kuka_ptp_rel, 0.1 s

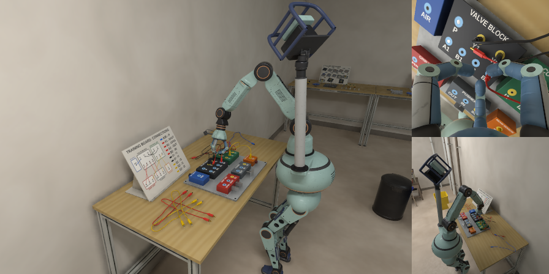R joints -17 26 114 35 34 73, 410 220 933, -2 36 -93, 6 -93 -36, 22, tips 0 -19 132, 16 10 133, -17 10 132. Torso joints 290. Base. Camera -303 1486 1661, 49 -78 -39, -85 -53 0

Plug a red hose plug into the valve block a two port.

PTP_REL {A1 -0.71, A2 0.99, A3 -0.59, A4 -0.26, A5 -0.65, A6 0.75}
